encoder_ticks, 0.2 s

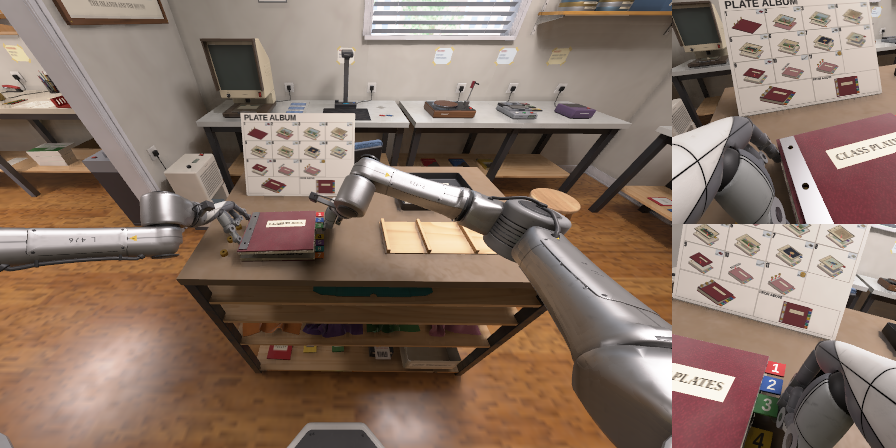R joints 68 35 -60 92 -133 71 -94, 663 34 26, -1 36 -93, 99 -14 -7, 0, tips 22 48 87, 20 43 130, 7 47 80, -11 44 72. L joints 67 81 -93 116 35 -22 102, 646 280 33, 4 -49 -87, -100 -7 0, 62, tips 10 5 134, 14 -101 136, 7 -47 74, -11 -44 66. Torso joints 690. Base. Head 0 42. Camera 140 2 515, 74 0 -67, 0 -100 0
2827,2442,1367,3096,532,2857,974,0,22,48,87,20,43,130,7,47,80,-11,44,72,2810,2971,994,3369,2451,1793,3210,62,10,5,134,14,-101,136,7,-47,74,-11,-44,66,690,0,0,2048,2048,2525

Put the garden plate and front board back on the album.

2827,2440,1366,3099,531,2858,976,0,22,48,87,21,39,128,6,47,80,-11,43,72,2808,2966,999,3373,2446,1784,3220,48,10,0,135,16,-100,136,7,-47,74,-11,-44,66,690,0,0,2048,2050,2526
